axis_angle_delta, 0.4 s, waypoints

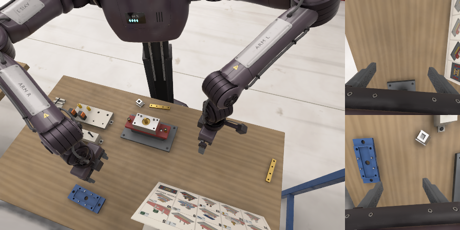R 543 -209 121, -1 0 -100, -92 40 0, 82. L 459 202 172, 0 0 -100, 86 -51 0, 108. Base. Camera 745 81 857, -49 -1 -87, 3 100 -3

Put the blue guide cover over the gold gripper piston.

right position: 8.8 -7.5 -6.9; rotation: 0.01 -0.24 -0.97 1.5
left position: 0.0 0.0 0.0
base: 0.0 0.0 0.0
